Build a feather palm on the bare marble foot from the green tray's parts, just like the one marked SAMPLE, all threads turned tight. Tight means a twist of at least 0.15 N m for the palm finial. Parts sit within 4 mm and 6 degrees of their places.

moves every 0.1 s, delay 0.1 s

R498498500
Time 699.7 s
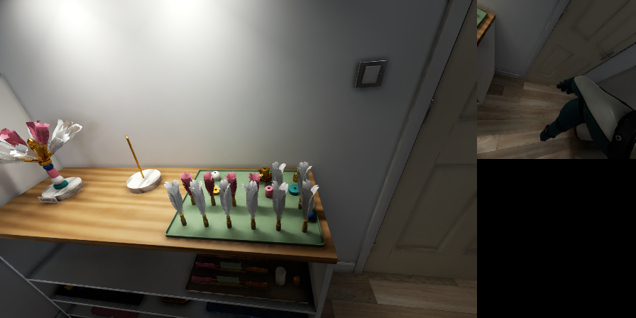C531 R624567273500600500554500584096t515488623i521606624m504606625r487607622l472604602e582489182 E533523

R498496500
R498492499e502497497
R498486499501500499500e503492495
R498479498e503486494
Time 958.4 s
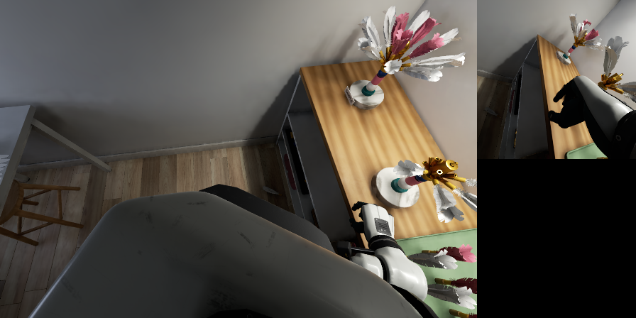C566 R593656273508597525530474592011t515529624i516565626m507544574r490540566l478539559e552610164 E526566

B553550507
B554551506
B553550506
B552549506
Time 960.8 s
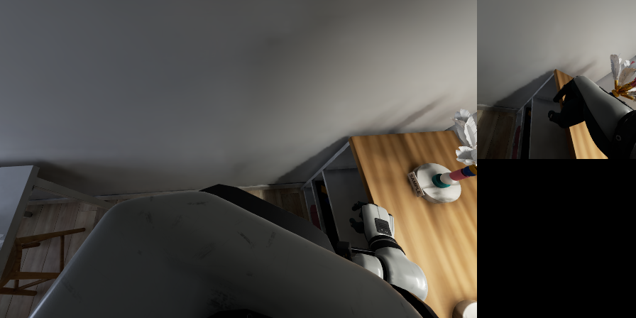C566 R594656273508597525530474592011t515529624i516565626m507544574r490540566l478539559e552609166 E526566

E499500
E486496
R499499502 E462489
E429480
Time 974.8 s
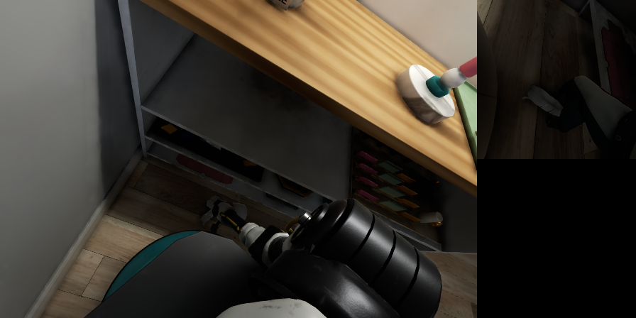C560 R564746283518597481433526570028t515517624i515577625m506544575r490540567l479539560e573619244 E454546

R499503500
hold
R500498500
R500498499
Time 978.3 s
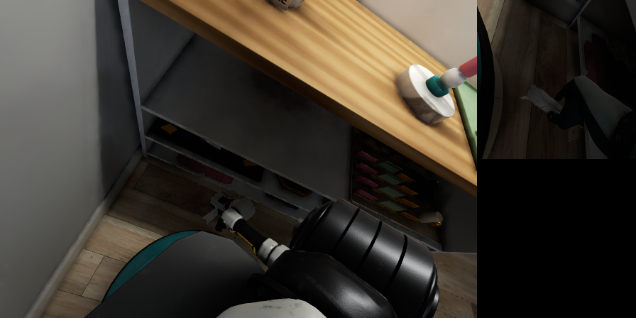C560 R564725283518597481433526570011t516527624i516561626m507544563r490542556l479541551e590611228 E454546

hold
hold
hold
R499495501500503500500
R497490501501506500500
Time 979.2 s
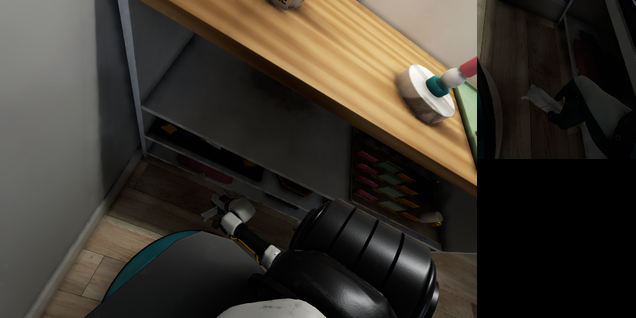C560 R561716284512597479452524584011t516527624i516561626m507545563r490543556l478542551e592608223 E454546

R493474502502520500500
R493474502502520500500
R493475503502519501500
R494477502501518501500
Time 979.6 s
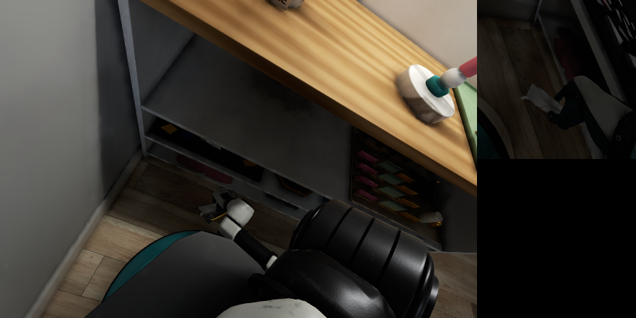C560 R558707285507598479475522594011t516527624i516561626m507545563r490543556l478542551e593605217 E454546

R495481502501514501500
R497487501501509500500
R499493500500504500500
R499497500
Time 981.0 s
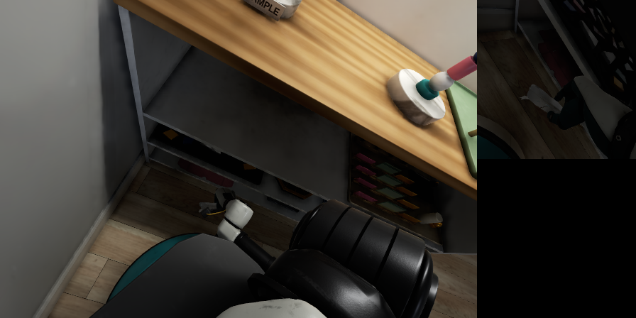C559 R552704291502598480487520597011t516527624i516561626m507545563r490543556l478542551e590609220 E454546

R500477500e498480500
R500474500e499478499
R500472500e501477498
R500472500e501478498
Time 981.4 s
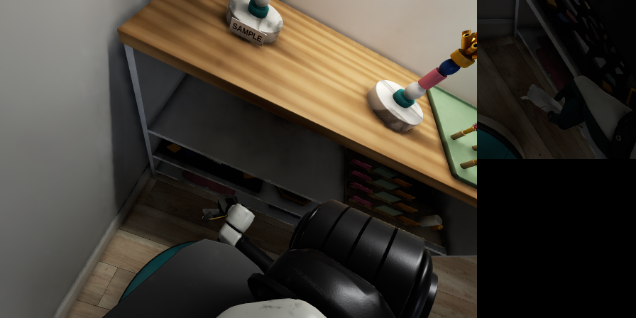C558 R546708297502598480485520597011t516527624i516561626m507545563r490543556l478542551e585614226 E454546

R500476499e500479499
R500478500e499479499
R500479500e498479500
R500477500e499478500
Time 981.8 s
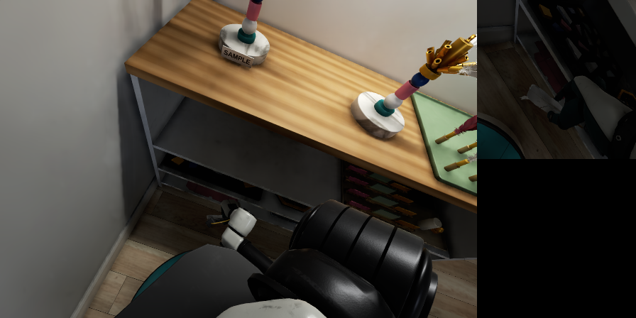C557 R541712303503598480484520597011t516527624i516561626m507545563r490543556l478542551e581617231 E454546

R500477499e499478499
R500476499e500478499
R500478499e499479499
R500477499e500479499
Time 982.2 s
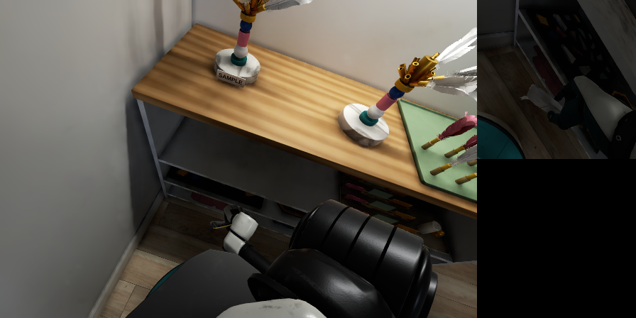C555 R535716308503598480483520596011t516527624i516561626m507545563r490543556l478542551e576621237 E454546

R500478499e500479499
R500478499e500479500
R500479500e499479500
R500477500e500479500
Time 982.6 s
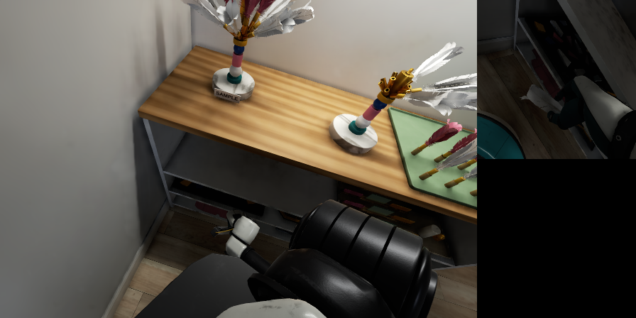C554 R530719313503598480483520596011t516527624i516561626m507545563r490543556l478542551e571626242 E454546

R500477499e500479499
R500478499e500479499
R500479499e499479500
R500477499t502511498e500479500
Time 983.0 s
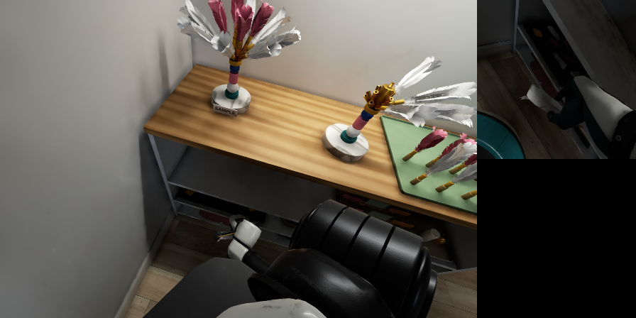C552 R527721316503598480482520596011t516527624i516561626m507545563r490543556l478542551e567627245 E454546

R500477499e500479500
R500478500e500479500
R500479500e499479500
R501478499e500479500
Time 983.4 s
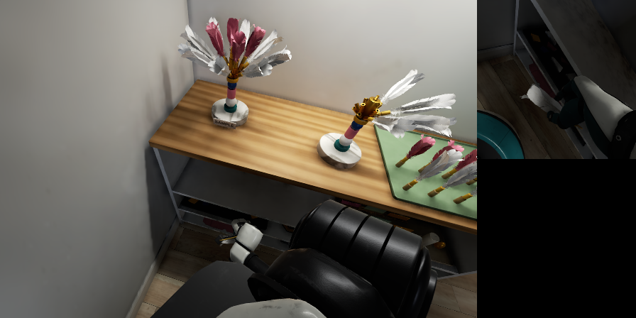C551 R523723320503598480482520596011t517527624i516561626m507545563r490543556l478542551e563629249 E454546

R500477499e500479500
R500478499e500479500
R500477499e500479500
R501478499e500479500
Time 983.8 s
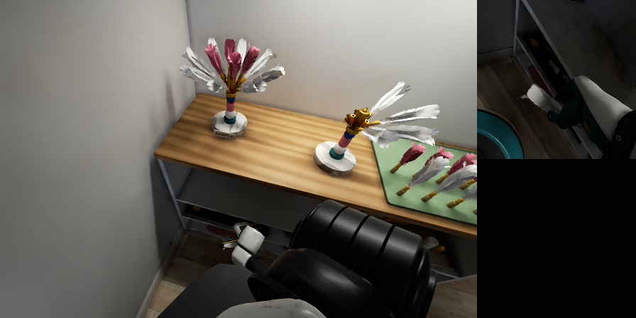C549 R519724323503598480482520596011t517527624i516561626m507545563r490543556l478542551e560631252 E454546

R500478499e500479500
R500478500e499479501
R500477500e500478501
R500477499e500478500
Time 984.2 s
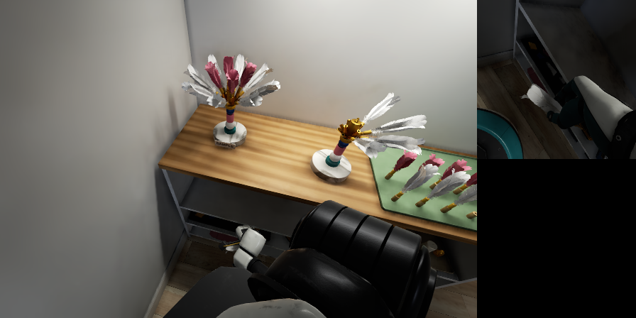C548 R517725325503598480482520596011t517527624i516561626m507545563r490543556l478542551e558631254 E454546

R500477499e500478500
R500477499500500499500e500479500
R500477500e500479501
R499478500e499479501
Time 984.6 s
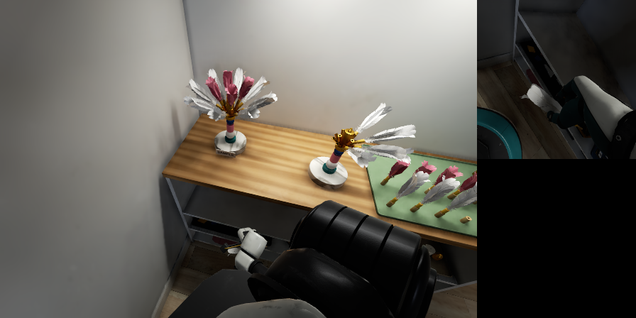C547 R516726327504598480482521596011t517527624i516561626m507545563r490543556l478542551e556632255 E454546

R499478500e500478501
R499479500e499479501
R500481499e499479502
R500484499e497479503
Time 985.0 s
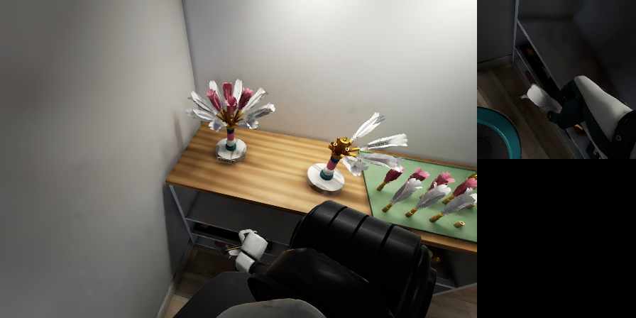C547 R514727328504598480482521596011t517527624i516561626m507545563r490543556l478542551e554632257 E454546

R499487500e498484503
R499491500e499490502
R499495499499500500500e500496501
R500497499
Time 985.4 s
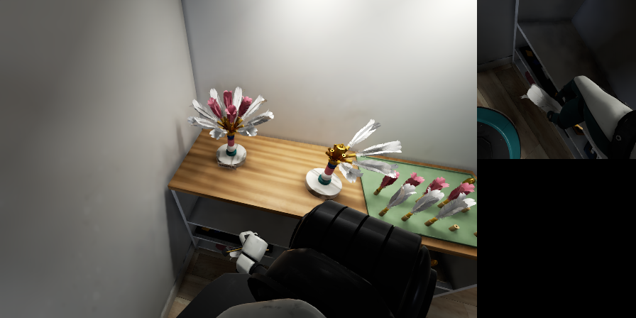C546 R514729328504598479482521596011t517527624i516561626m507545563r490543556l478542551e552633258 E454546

hold
hold
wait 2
R499493500e501496500
R499486500e501489500
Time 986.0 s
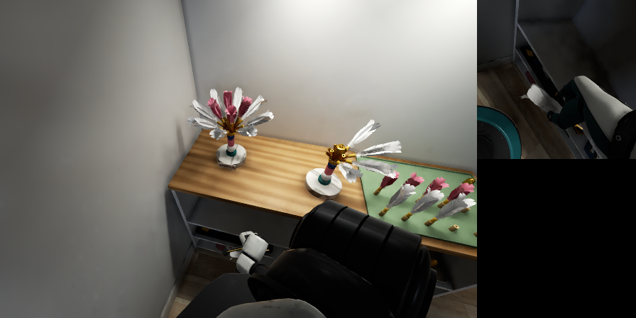C546 R514729328504598479482521596011t517527624i516561626m507545563r490543556l478542551e552633258 E454546

R499479501e500481501
R499478500e499479501
R499483500e499483501
Re499491501
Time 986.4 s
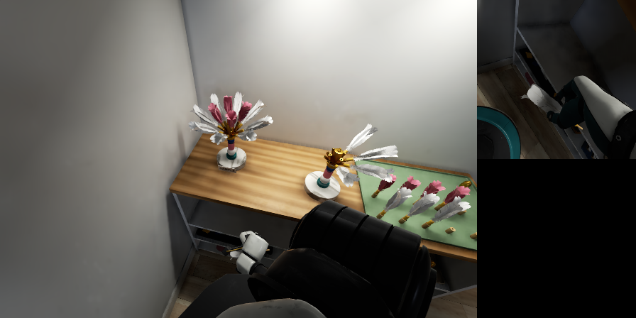C546 R513728329504598479482521596011t517527624i516561626m507545563r490543556l478542551e552633259 E454546

R499498500
hold
Rt500511497
hold
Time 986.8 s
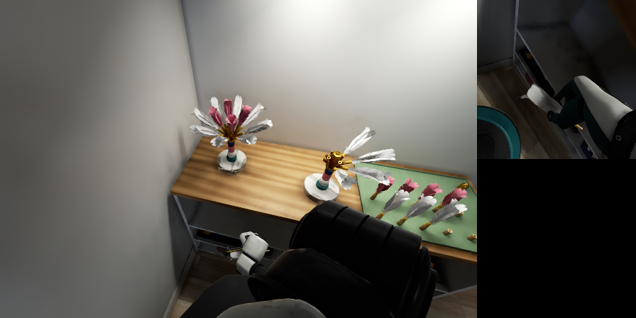C546 R513729329504598479482521596011t517527624i516561626m507545563r490543556l478542551e552633259 E454546

R499497500
R498492500501499500500
R497486500502498500500
R495475500503496501500
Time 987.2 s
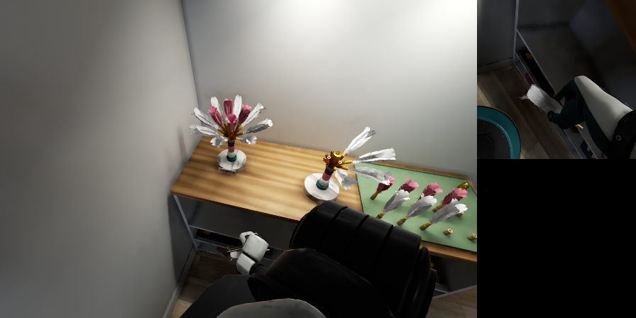C546 R513726329504598481480520596011t516527624i516561626m507545563r490543556l478542551e553633257 E454546

R494466499503494501500
R492458499504493502500
R491453500505492502500
R491450500506492502500
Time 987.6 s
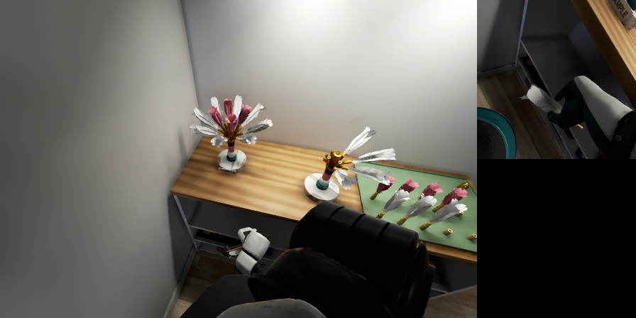C546 R510713329503599486472515595011t516527624i516561626m507545563r490543556l478542551e559630252 E454546

R491451500505492502500
R491452500505492503500
R491452500505491503500
R491451500505491502500
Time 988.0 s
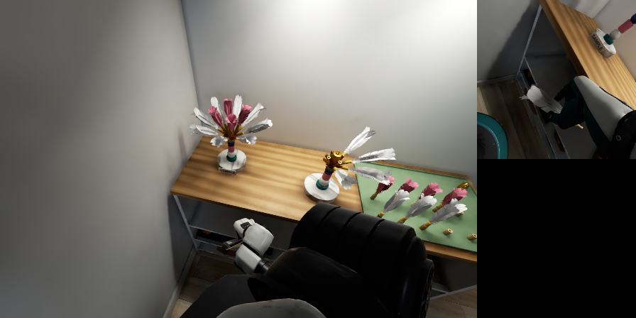C546 R507690330500600495459505591011t516527624i516561626m507545563r490543556l478542551e566627248 E454546

R490451500505491502500
R490451500505492502500
R491452500505492502500
R491455500505493502500
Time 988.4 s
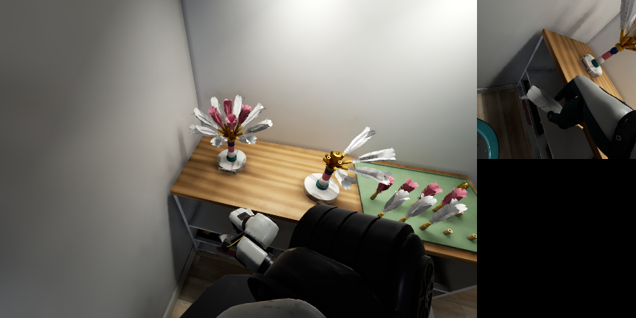C546 R503673330498600502450497586011t516527624i516561626m507545563r490543556l478542551e570625248 E454546

R492462500504493502500
R494472500503495501500
R496481500502497501500
R497490500
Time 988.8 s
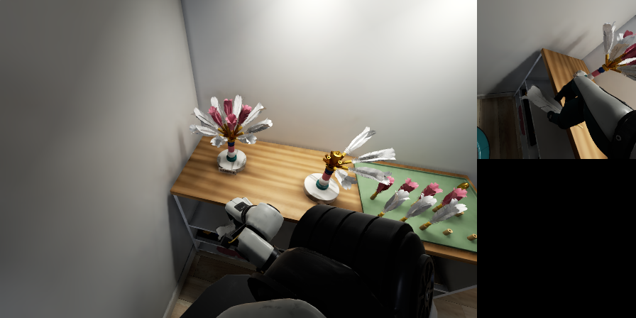C546 R501659330495600507443491581011t516527624i516561626m507545563r490543556l478542551e573624251 E454546

hold
hold
hold
R498499500
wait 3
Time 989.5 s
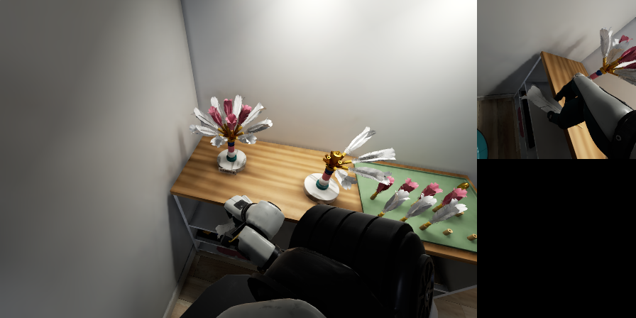C546 R501657330495600508442491581011t516527624i516561626m507545563r490543556l478542551e573624251 E454546

hold
R497499500
hold
R497500500
hold
R498499500
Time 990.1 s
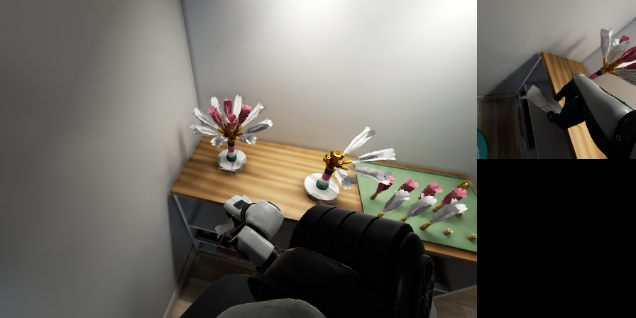C546 R500658330495600508442491581011t516527624i516561626m507545563r490543556l478542551e572624251 E454546

hold
R498497501500499499500
R497495504499497498500
R494491508498493497500
R491487513497490496500
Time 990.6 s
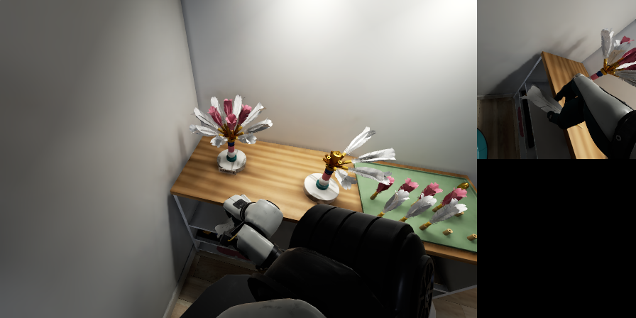C546 R500656331496600507440493579011t516527624i516561626m507545563r490543556l478542551e573624257 E454546

R490483516497487494500
R489479518497485492500
R488475517496484492500
R488474516496483492500
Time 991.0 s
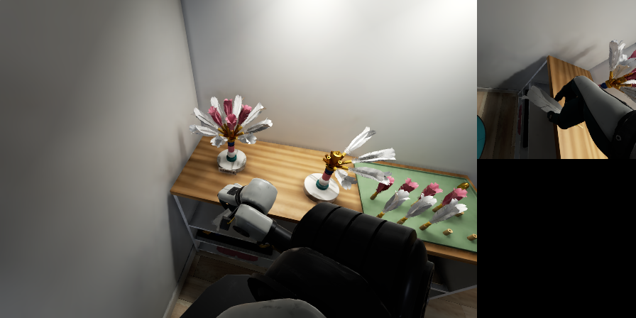C546 R497649338505600502425502566011t516527624i516561626m507545563r490543556l478542551e576622280 E454546

R490471514496483492500
R492469512497483492500
R493468510497483493500
R494466508497483493500
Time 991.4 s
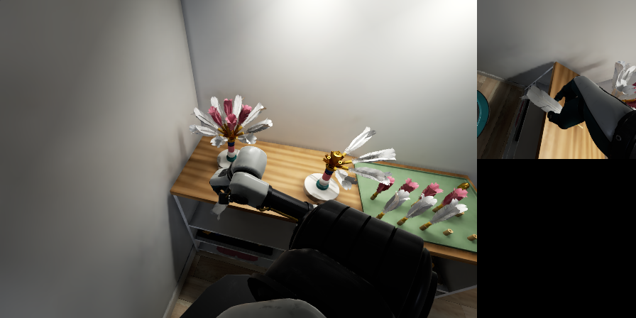C546 R494637343516599500412514546011t516527624i516561626m507545563r490543556l478542551e576611304 E454546

R496463505497483493500
R498461503497483493500
R500460501498482494500
R501459500498482494500
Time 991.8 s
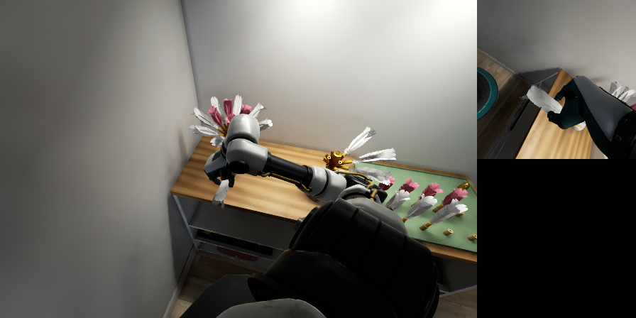C546 R494620346527596502405526519011t516527624i516561626m507545563r490543556l478542551e576596321 E454546

R504459499498482494500
R505457498497482495500
R508456497498482495500
R509456497498482496500
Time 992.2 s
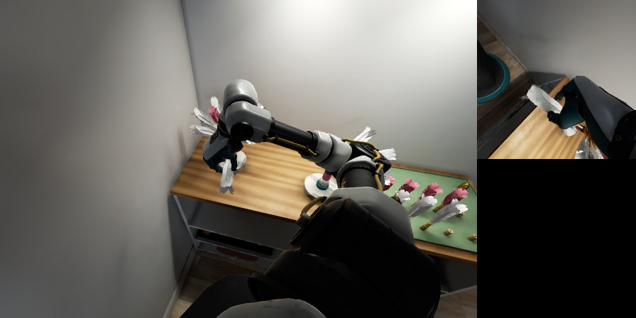C546 R497605345532594507406533496011t516527624i516561626m507545563r490543556l478542551e575581330 E454546

R511458497498483496500
R511462496498484497500
R509469496498487497500
R507478497499491498500
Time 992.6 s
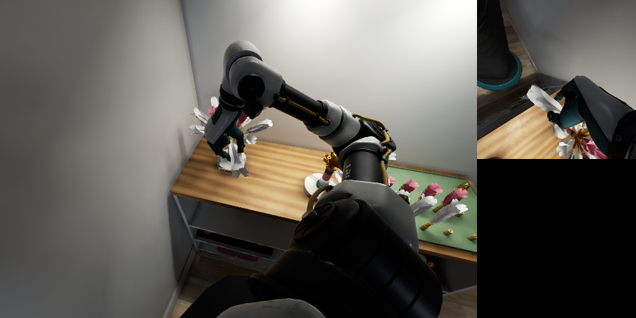C546 R502589345534593514411537473011t516527624i516561626m507545563r490543556l478542551e573573334 E454546

R503487498499495499500
hold
hold
hold
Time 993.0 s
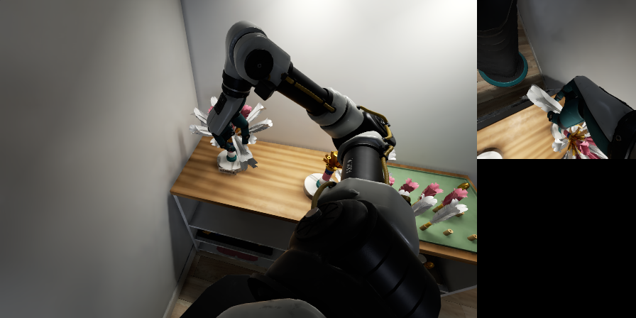C546 R504584344534593515413537467011t516527624i516561626m507545563r490543556l478542551e573571335 E454546

hold
B498498500
B496495499
B494493499
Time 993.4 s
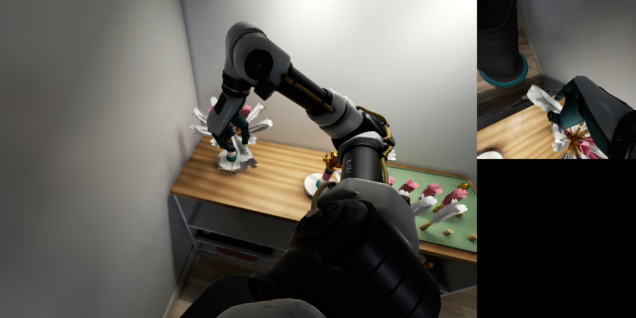C546 R504584344535593515413538467011t516527624i516561626m507545563r490543556l478542551e574571335 E454546

B492491499
B489488499
B487486499
B486484498
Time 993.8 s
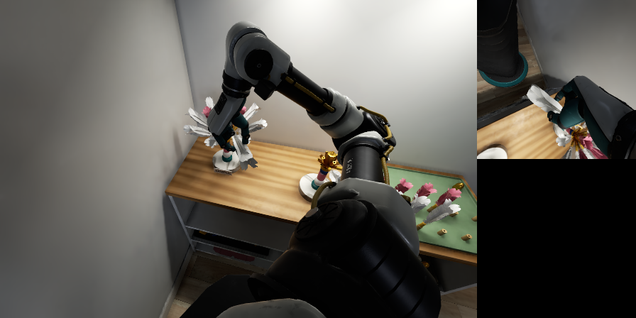C546 R504584344535593514413538467011t516527624i516561626m507545563r490543556l478542551e574571334 E454546

Rt502511497 B484482498
B482480498
B480478498
B479476497
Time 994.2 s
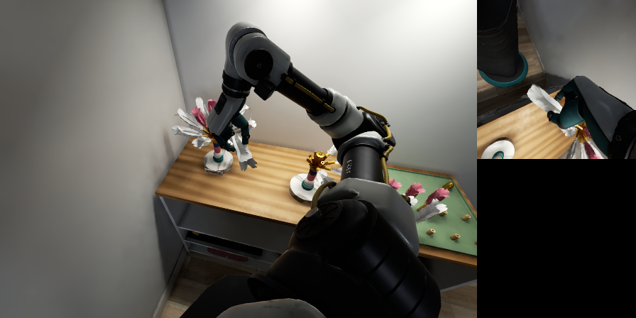C546 R504584344535593515413538467011t517527624i516561626m507545563r490543556l478542551e574571335 E454546

B477475497
B476473497
B475472497
B473470496
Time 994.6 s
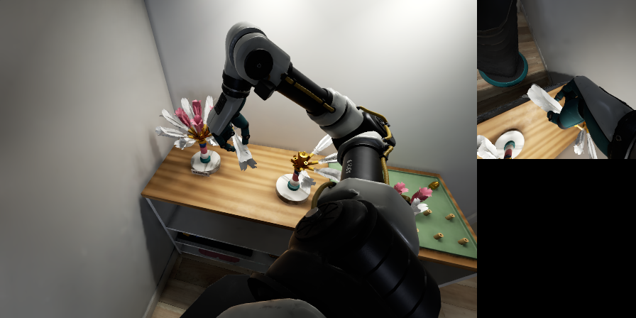C546 R504584344535593515413538467011t517527624i516561626m507545563r490543556l478542551e574571335 E454546

B472470496
B471468497
B470467497
B470467496
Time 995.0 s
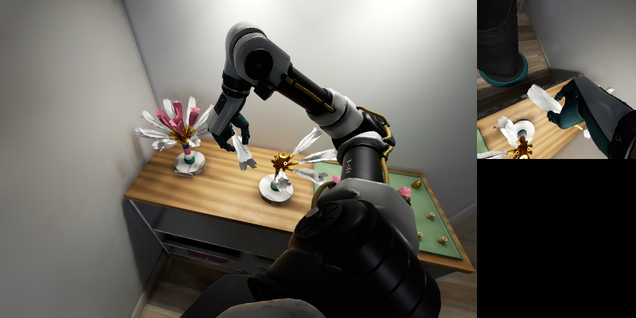C546 R504584344535593515413538467011t517527624i516561626m507545563r490543556l478542551e571571335 E454546

B469466496
B469465496
B469465496
B469465496
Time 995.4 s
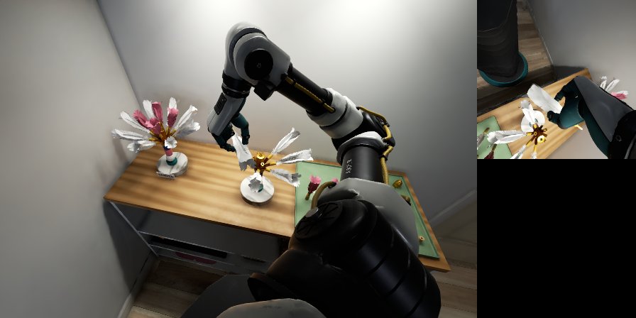C546 R504584344535593515413538467011t517527624i516561626m507545563r490543556l478542551e573571335 E454546

B469465496
B469466496
B470467496
B470467497
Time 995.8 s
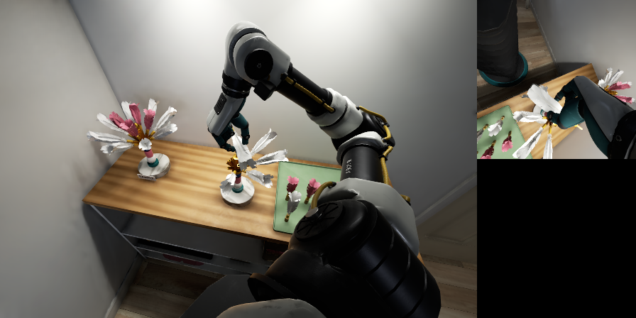C546 R504584344535593515413537467011t517527624i516561626m507545563r490543556l478542551e573571334 E454546

Rt500511497 B471467497
B471468496
B472470496
B474471497
